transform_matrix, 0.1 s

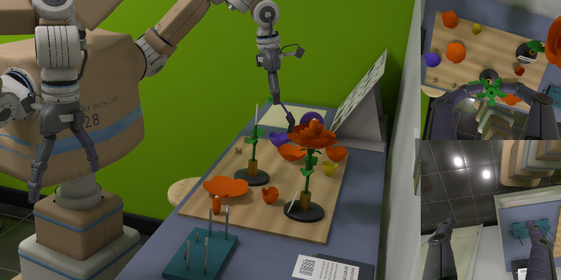R 332 -364 235, 0 0 -100, 0 100 0, 126, tips 0 -74 146, 0 74 147. L 456 274 241, 17 10 -98, 49 -87 0, 26, tips 0 22 130, 0 -20 131. Base. Camera 963 -981 651, -45 81 -36, 87 50 4
right matrix: -1.000 0.000 -0.002 0.332 0.000 1.000 -0.001 -0.364 0.002 -0.001 -1.000 0.235; gripper: 0.126; thumb: 0.000 -0.074 0.146; index: 0.000 0.074 0.147
left matrix: 0.855 0.490 0.168 0.456 0.480 -0.872 0.098 0.274 0.194 -0.004 -0.981 0.241; gripper: 0.026; thumb: 0.000 0.022 0.130; index: 0.000 -0.020 0.131
base: 0.000 0.000 0.000

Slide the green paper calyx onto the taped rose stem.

right matrix: -1.000 0.000 -0.001 0.332 0.000 1.000 -0.001 -0.364 0.001 -0.001 -1.000 0.235
left matrix: 0.854 0.490 0.175 0.445 0.481 -0.872 0.097 0.273 0.200 0.001 -0.980 0.240; gripper: 0.011; thumb: 0.000 0.021 0.129; index: 0.000 -0.017 0.130
